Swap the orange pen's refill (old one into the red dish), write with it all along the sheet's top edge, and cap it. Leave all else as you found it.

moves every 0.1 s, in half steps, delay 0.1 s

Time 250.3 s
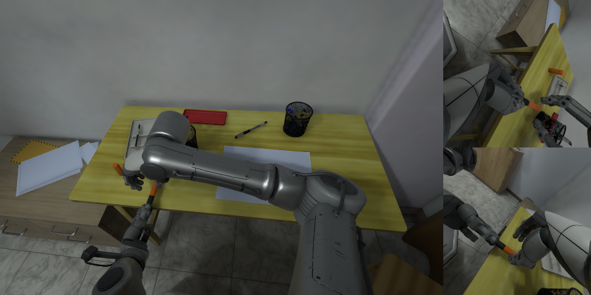C552 R441640328500600500400500507039t514523634i525579635m507579635r489579631e545603294 L439651315522506597550414494004t517461634i526442635m507441636r489454560e368651239

R499506498 L499502498498500501500t498484495
R500514496 L499506498496502500500t498484494i499505498
R500524496 L499510498496502500500t498484494
R500530496 L499514498496502500500t498484494
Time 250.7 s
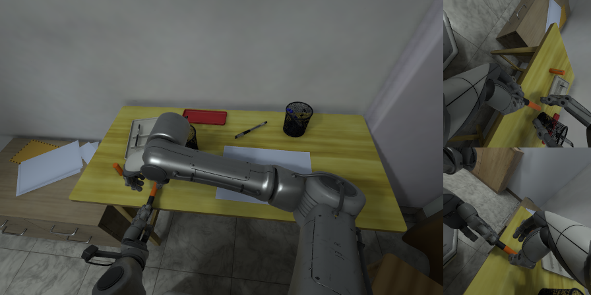C552 R441641328500600500400500507039t514523634i525579635m507579635r489579631e545604294 L439652315523508597550414495004t517462634i526442635m507441636r489454560e368651239

R500532496500498500500 L499516498496504500500t498484495
R499532498 L498514497494504502500t498484495
R499532498 L498514497494504502500t498484495
R500528496 L501512497496502500500t498484494
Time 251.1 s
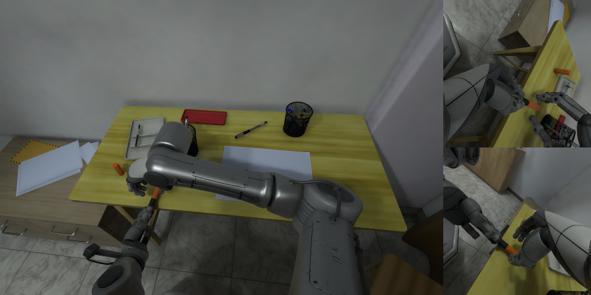C552 R441648328500600500400500506039t514523634i525579635m507579635r489579631e544607292 L439655315525512596551414497004t517462634i526442635m507441636r489454560e367651239

R500518496 L501508497497502499500t498484494
R499508498 Lt498484494
L499502498t498483494
R499500498 L499502498498500501500t498483494
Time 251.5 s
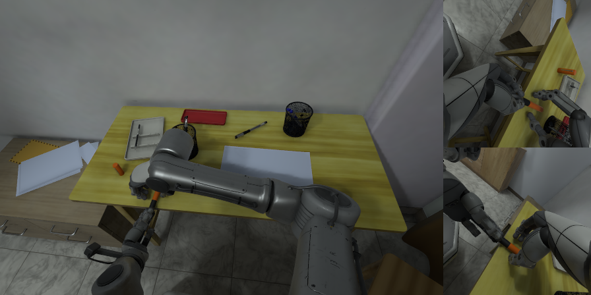C552 R441653327500600500400500506039t514523634i525579635m507579635r489579631e544610290 L439657314526514596550414499004t517462634i526442635m507441635r489454560e366650238

Lt498483494
Lt498483494
R500500500 Lt498483494
R500504500 Lt498483494
